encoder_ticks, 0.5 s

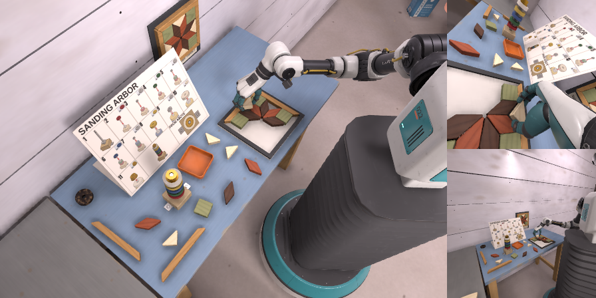R joints -5 39 113 48 -66 -14, 417 -333 57, 0 0 -100, 89 46 0, 37, tips 15 20 124, 24 71 125, 6 72 126, -10 41 62, -21 39 56. Torso joints 390. Base. Camera 514 406 1051, -1 -48 -88, -100 -3 3
1994,2487,3330,2593,1294,1884,37,15,20,124,24,71,125,6,72,126,-10,41,62,-21,39,56,390,0,0,2048

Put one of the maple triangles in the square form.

1998,2483,3323,2593,1294,1878,22,15,23,124,23,71,125,6,70,125,-10,41,62,-21,39,56,390,0,0,2048
